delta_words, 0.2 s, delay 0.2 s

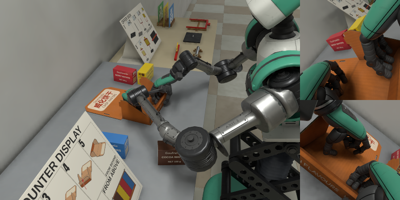R 49 659 983, 2 100 -6, -96 4 27, 25, tips 15 35 123, 21 75 125, 4 75 126, -13 71 122, -25 69 109. L -59 675 967, 3 96 28, 32 25 -91, 29, tips 16 -16 107, 16 -77 108, 6 -44 74, -10 -41 66, -21 -39 60. Base. Camera 683, 0 55 83, 100 1 0

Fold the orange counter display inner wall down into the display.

R right 2 up 2 away 1 tipleft 1 close 5t500502499i500495499m500497499r500498500l498502500 L right 1 down 17 tipaway 1 open 3t498504500i500500500m500500500l500500500 B500500500
